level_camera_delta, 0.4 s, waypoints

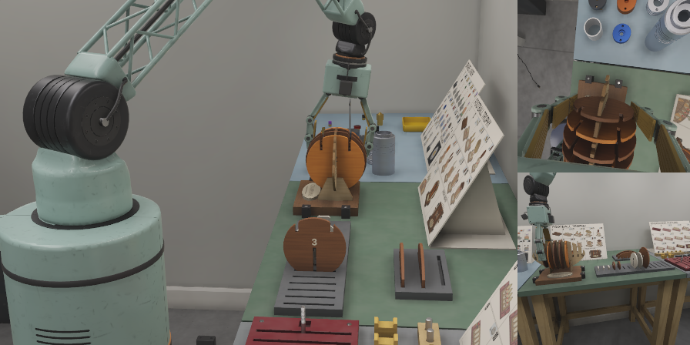R 193 598 2105, -13 99 1, 98 13 -14, 128. Base. Camera 700, -1 29 96, 100 3 0

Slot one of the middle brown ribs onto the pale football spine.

R500500500500500500514 B500500500
